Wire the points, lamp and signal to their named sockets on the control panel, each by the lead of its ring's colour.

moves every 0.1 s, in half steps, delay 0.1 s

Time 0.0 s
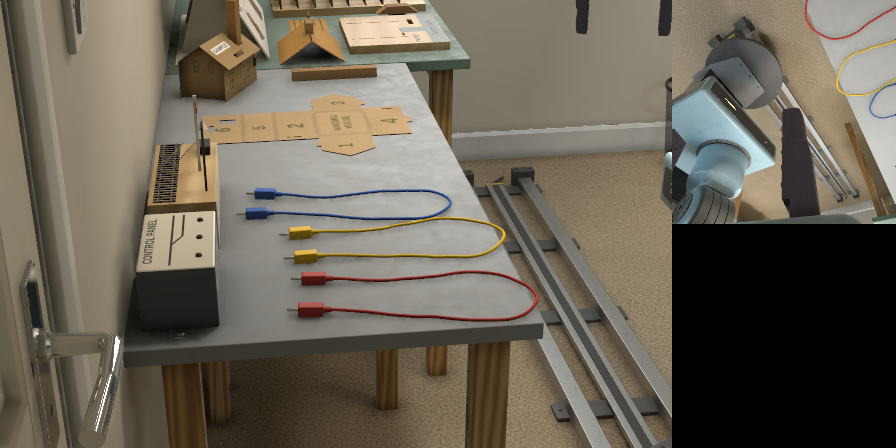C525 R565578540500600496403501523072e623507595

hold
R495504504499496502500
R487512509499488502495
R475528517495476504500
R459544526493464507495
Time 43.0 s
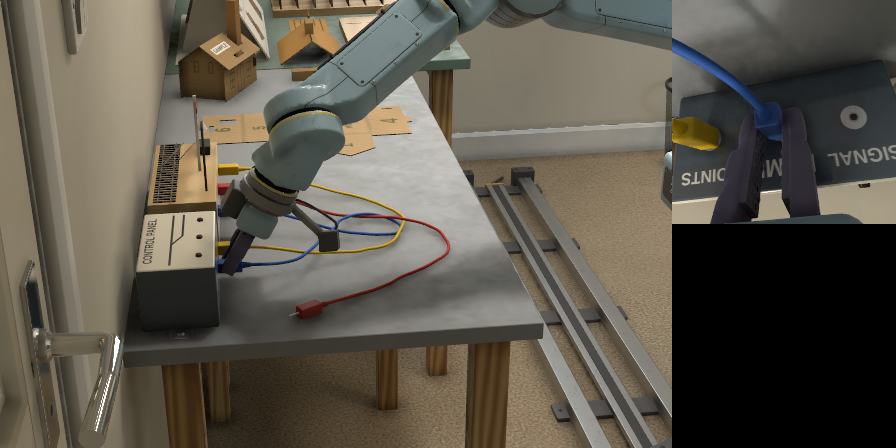C525 R463652551451587496509500400012e554575588

hold
hold
hold
hold
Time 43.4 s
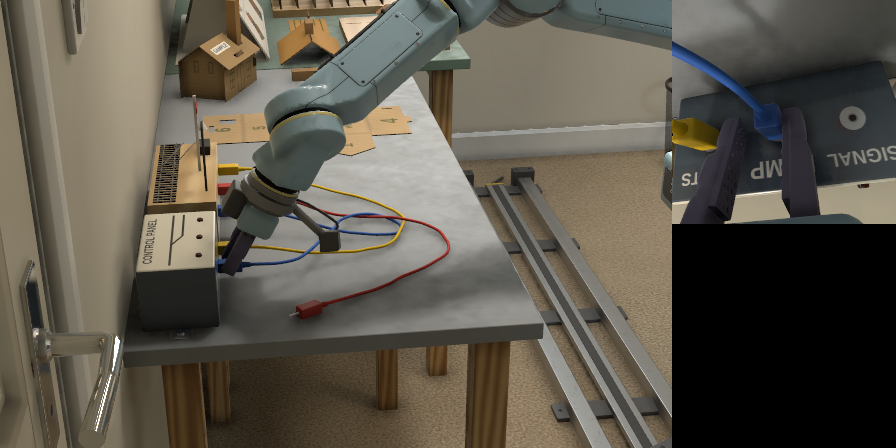C525 R463652551451587496509500400026e554575588

hold
R504486498
R510472495500498500500
R528460489500490500500
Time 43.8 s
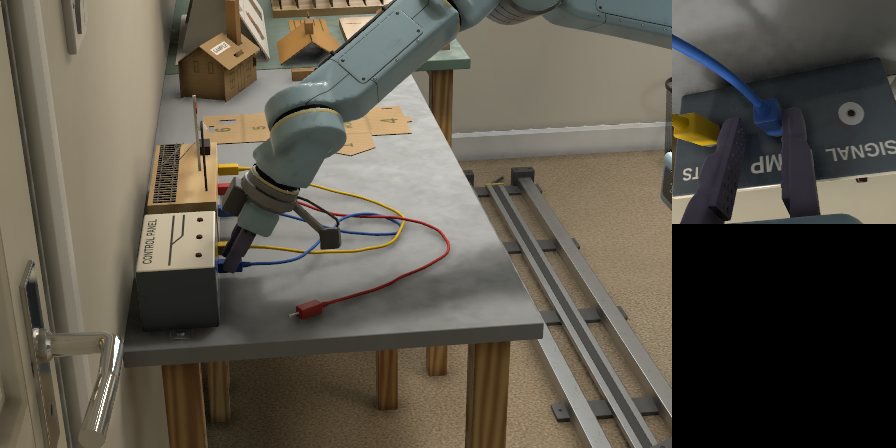C525 R464650551451587496509500400026e554574588

R546462484500482500503
R558474480500472500500e520442532
R563492479500466500500
R565504480501464498500
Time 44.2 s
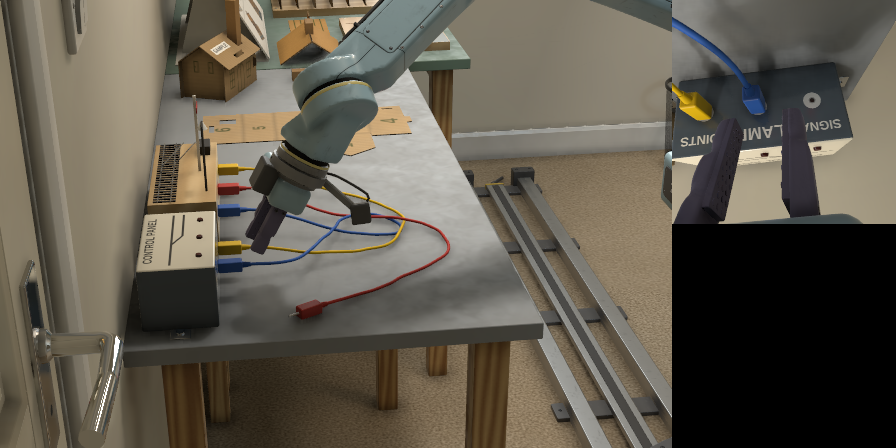C525 R474643548452587488525501403029e558563592

R569506478501462498500
R574514476500466500500
R572524480498472499500
R557524482498480499500
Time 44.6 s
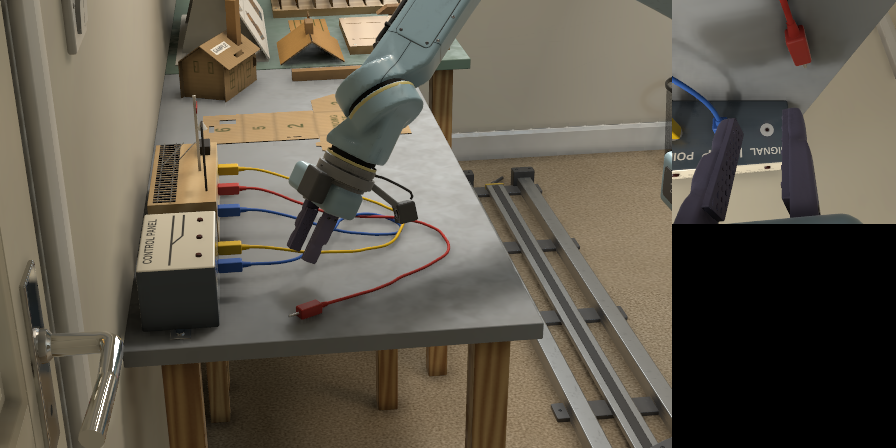C525 R490646543457587476549501413029e561555597

R534518491500490500500
R518510495
R506504499
hold
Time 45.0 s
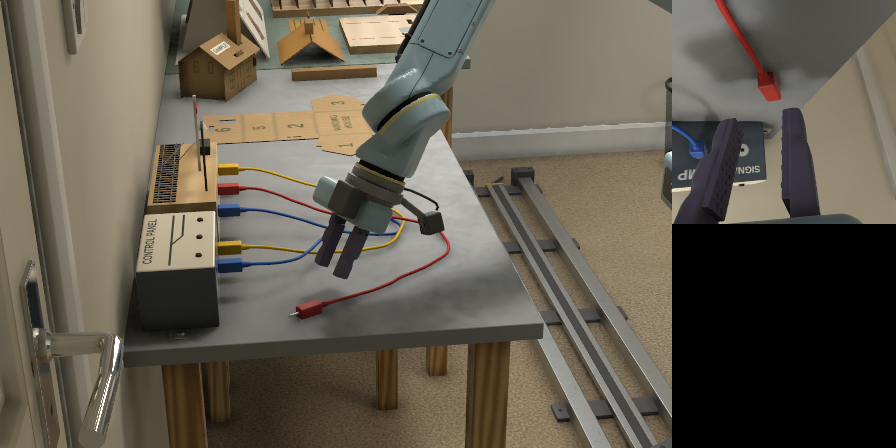C525 R497649541459587473555501417029e563552596

R500500500
R498500499
R495506497
R488512492
R478524486
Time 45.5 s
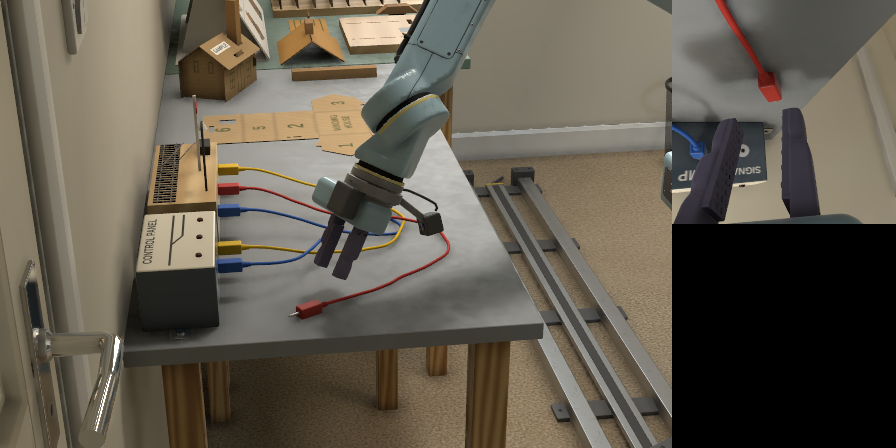C525 R496649541459587473555500417029e563553596

R470532483
R473536487
R478532493500502500500
R488524497
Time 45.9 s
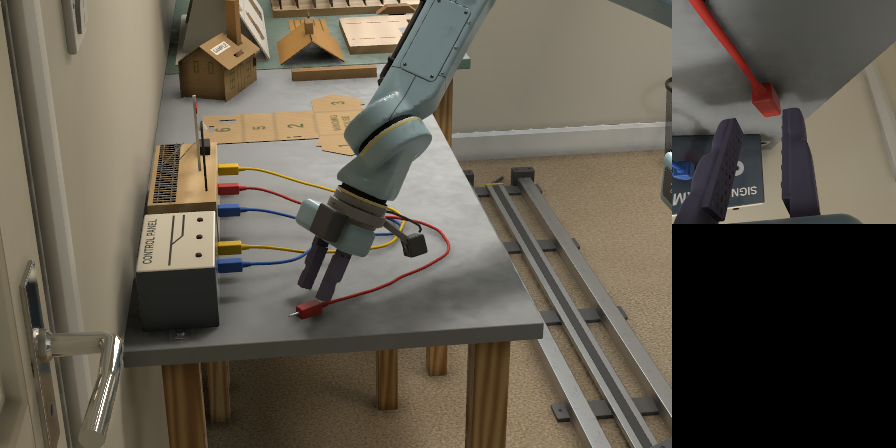C525 R491656538459587473555500417029e559561594

R496516500500500500500
R499508502
hold
hold
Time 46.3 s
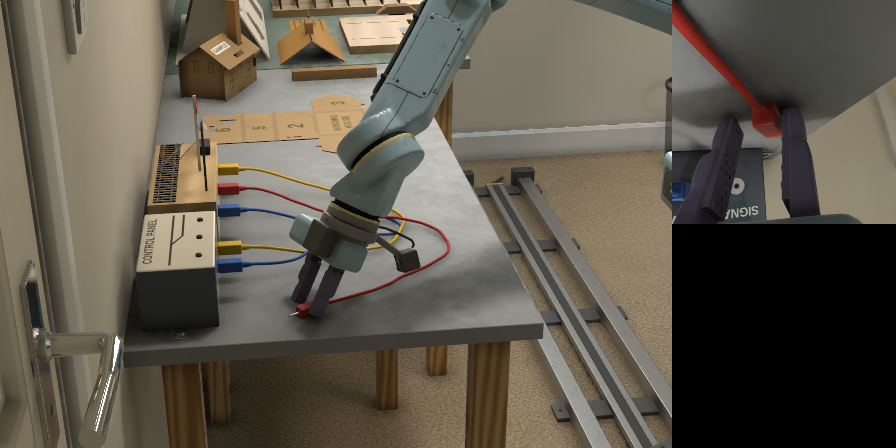C525 R489660537459587473555500416029e557565593

R500498500500500500471
hold
R500500500
hold
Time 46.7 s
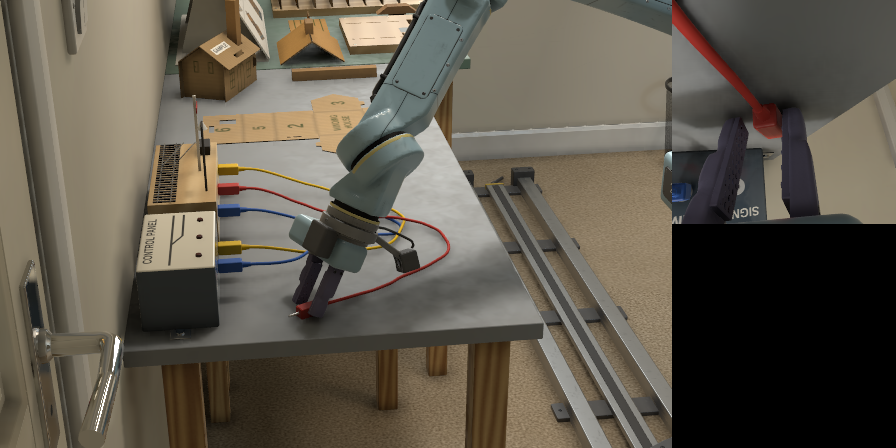C525 R489660537459587474555500416020e557565593

hold
hold
hold
hold
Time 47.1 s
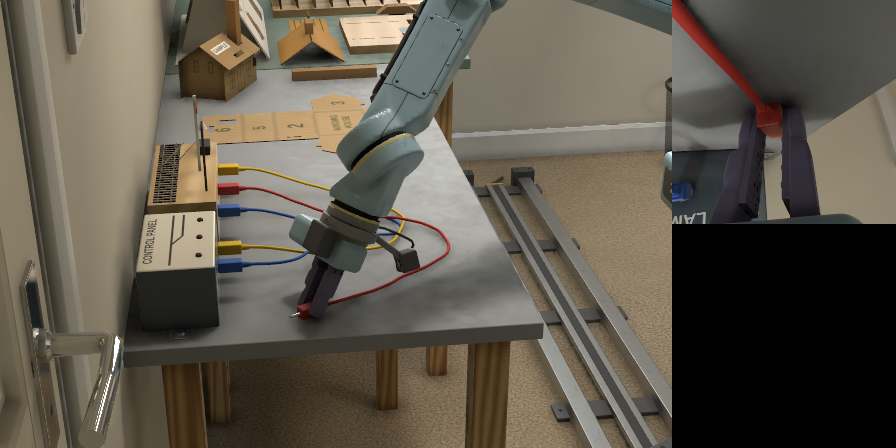C525 R489660537459587474555500416012e557565593

R497490501500502500500
R494476501500506500500e503492507
R488456504500514500500
R480442506500522500500
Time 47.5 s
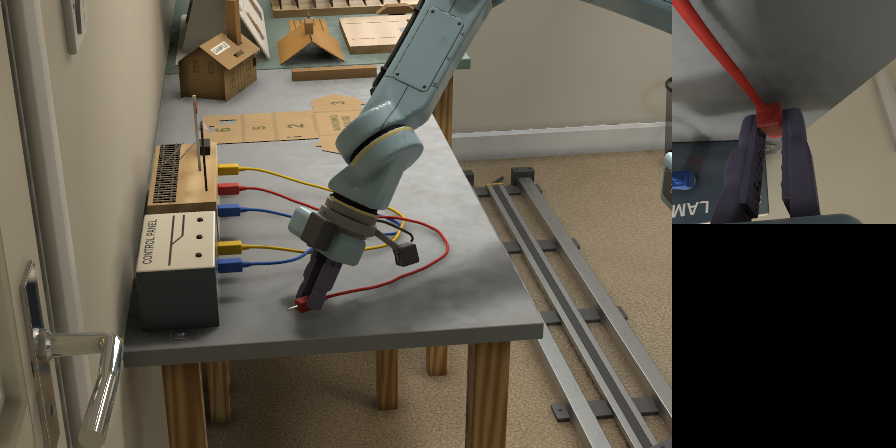C525 R488656538458587475552500415012e558564593

R473440504500526500500
R469452508500530500500
R464468508500532500500
R461482508500532500500
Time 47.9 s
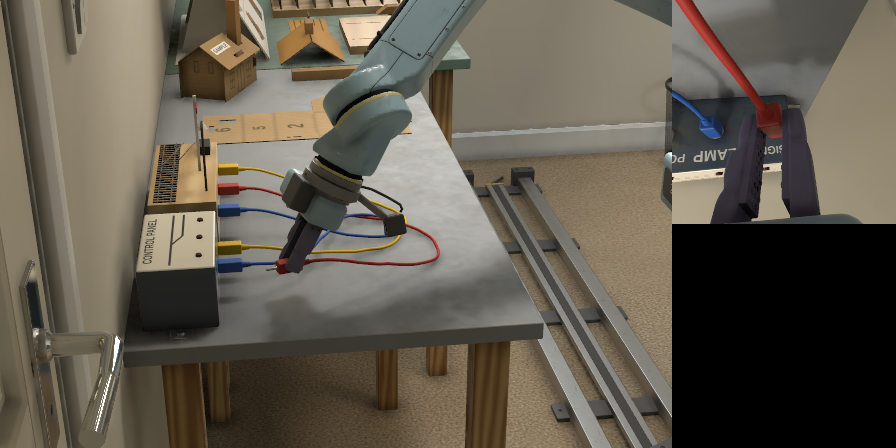C525 R483646539454587483536500407012e560559591

R464490508500530500500
R469492508500526500500
R478492505500518500500
R485496505500512500500
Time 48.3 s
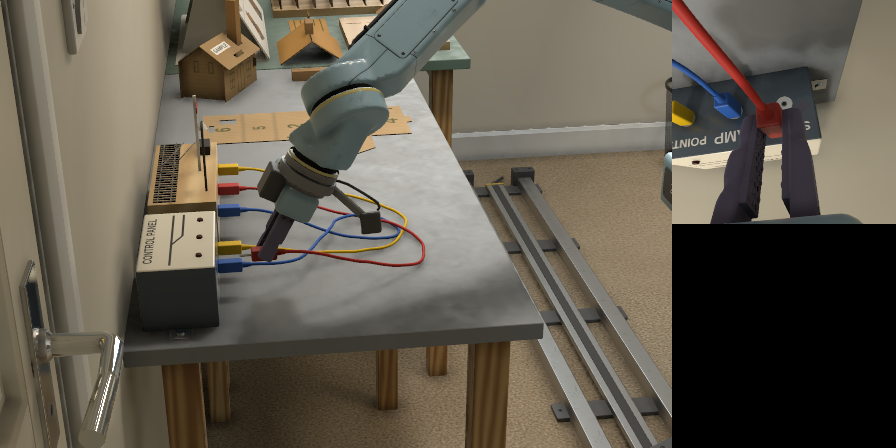C525 R475642541452587494513500401012e560562585

R494498501500506500500
R498500499
hold
hold
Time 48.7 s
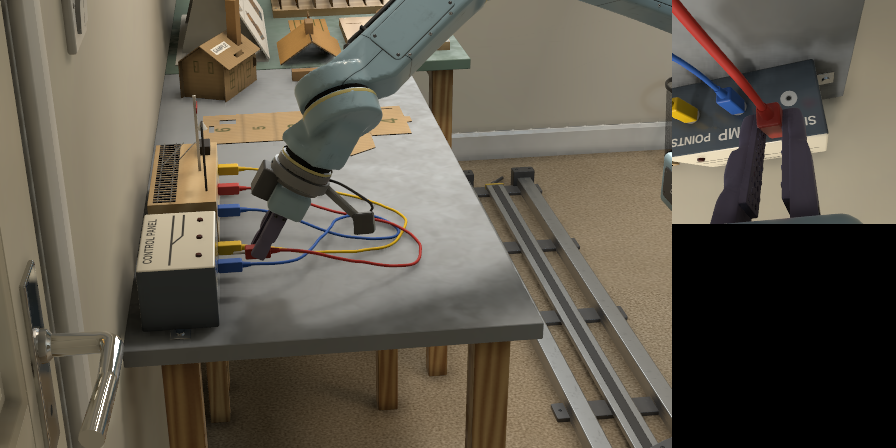C525 R473642541452587496509500400012e560563584

R499514497
R496528495
R493538493
R492538495
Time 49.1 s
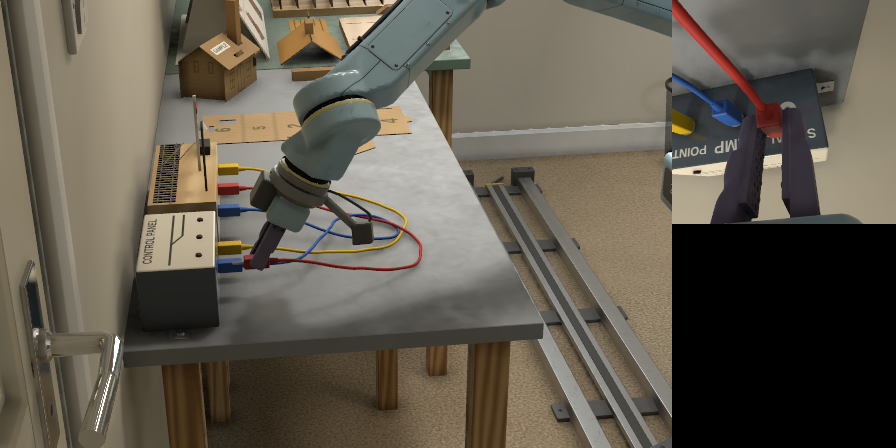C525 R473646541452587496509500400012e559565583

R490528496
R489518498
R489508498
R488502497
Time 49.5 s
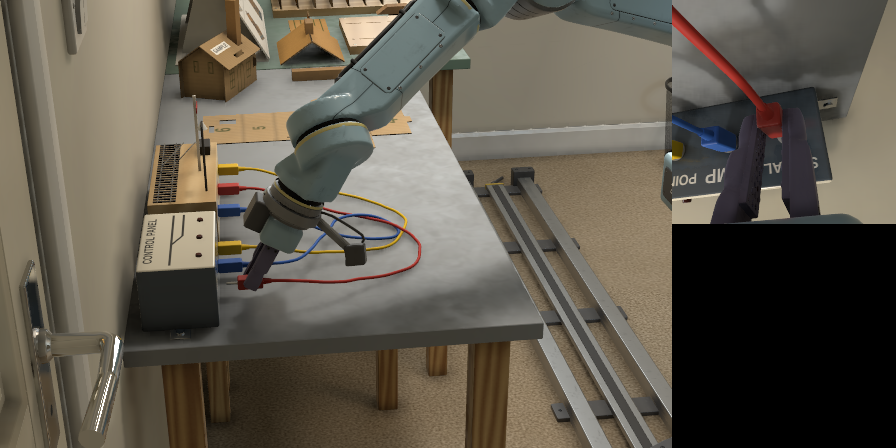C525 R470651540452587496509500400012e557571581

R487500499
R484500499
R482500498
R479500499
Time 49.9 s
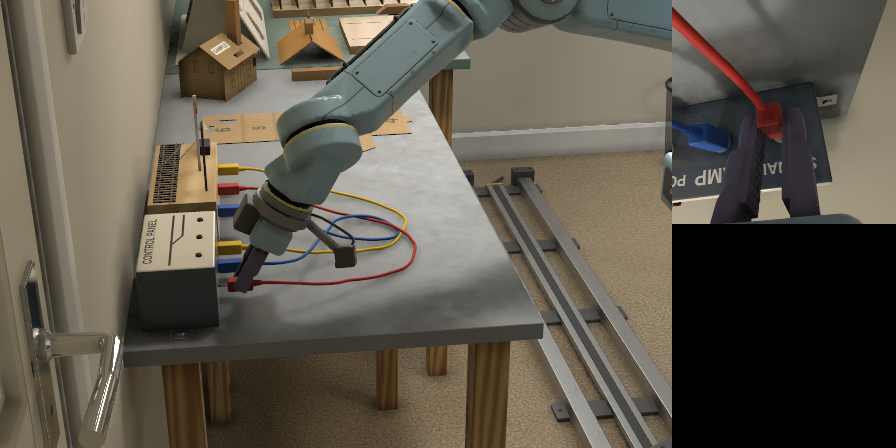C525 R467651539452587496509500400012e556575580

R473500497
R471500498
hold
hold
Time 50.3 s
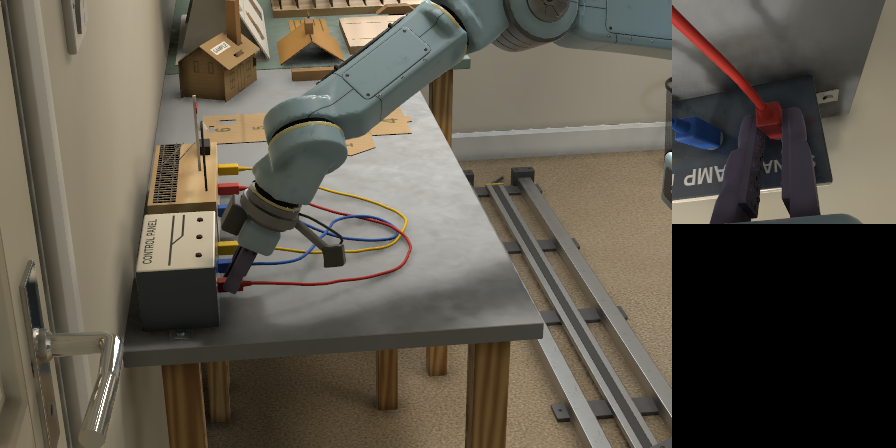C525 R465651539453588496508500400013e555580579

R490500501
R497500501
R500500500
hold
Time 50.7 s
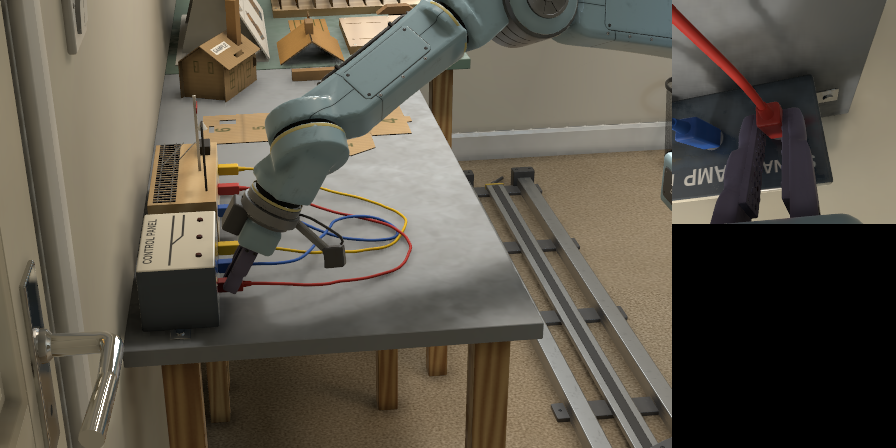C525 R465651539452588496509500400012e555579579

hold
R500500500501500503513
hold
hold
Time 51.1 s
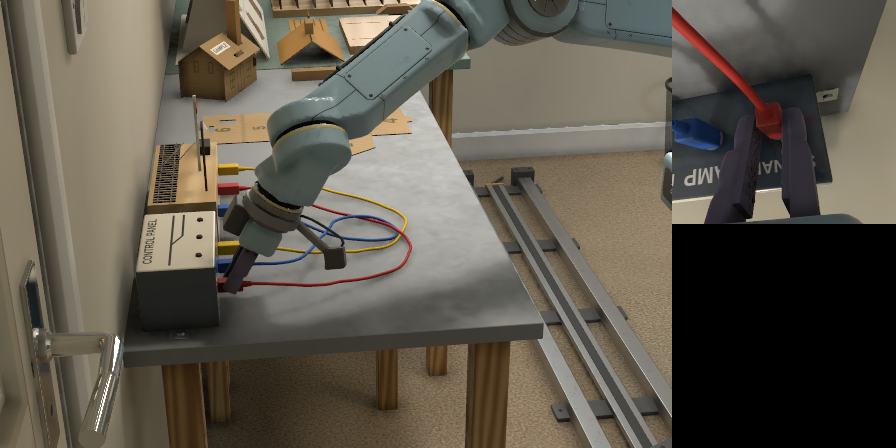C525 R465651539451587496508500400020e555579579

hold
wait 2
R502490501
R506476499500500500504
R514454497
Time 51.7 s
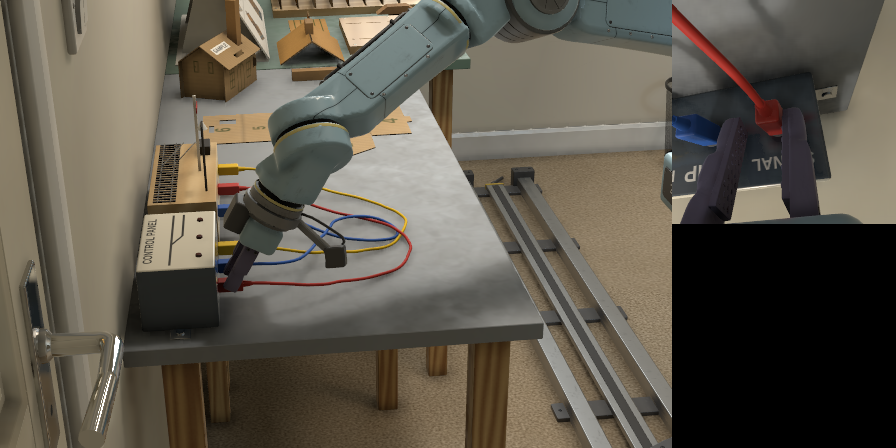C525 R465650539451587496509500400026e556578579

R523440493500500500522e514446511
R538432496
R552432500500500500540
R557440503
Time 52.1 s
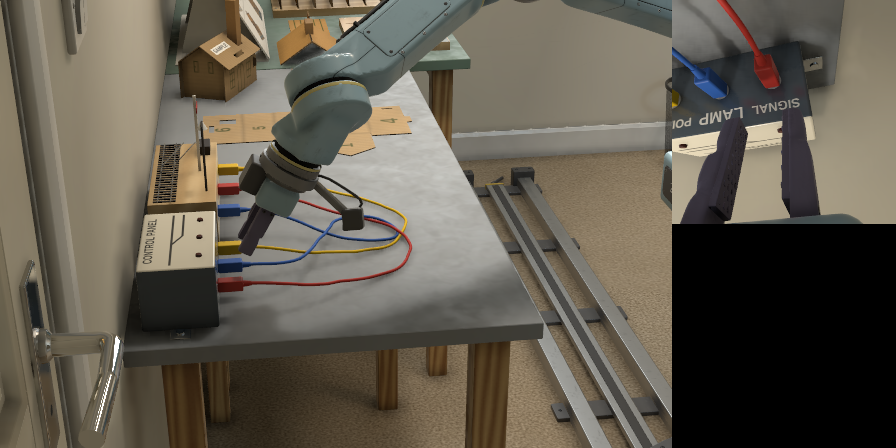C525 R472637538451587496509500400026e559566582

R552448505500500500540
R538466503501500498532
R523480501
R510492499
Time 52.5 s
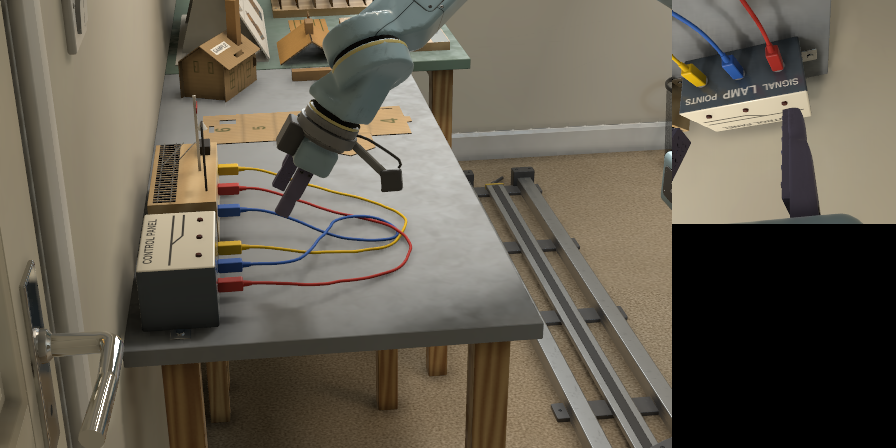C525 R482627539451587496509501400072e566550584

hold
hold
hold
hold
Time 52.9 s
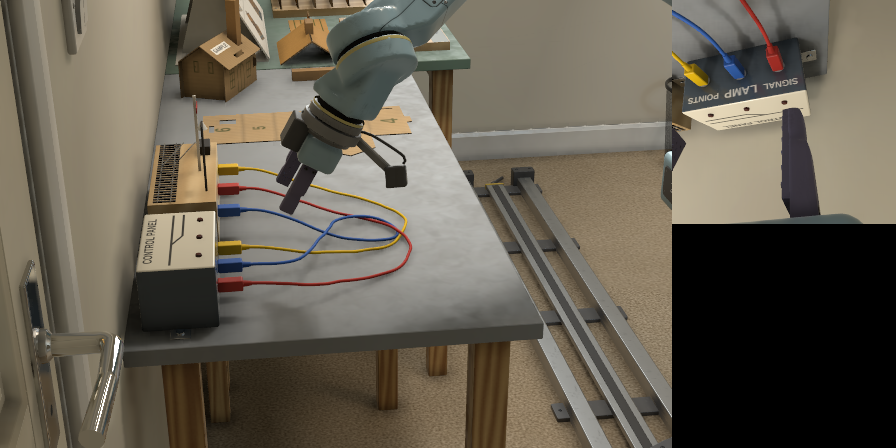C525 R482626539451587496509501400072e567549584

hold
hold
hold
hold
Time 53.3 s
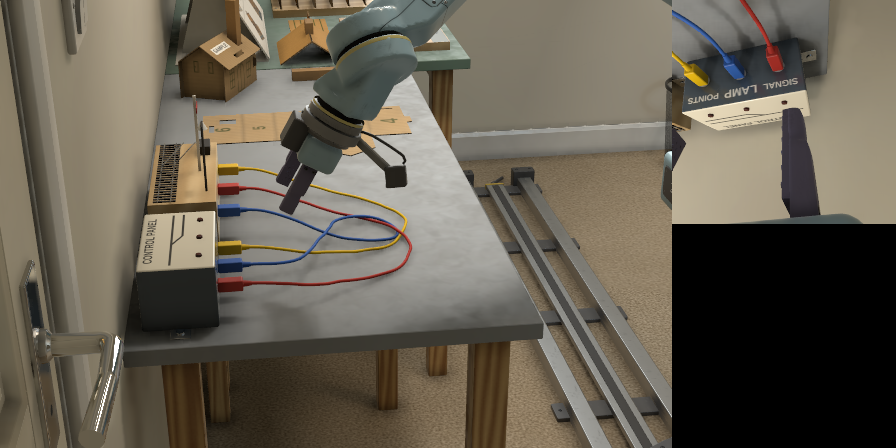C525 R482626539451587496509501400072e567549584

done
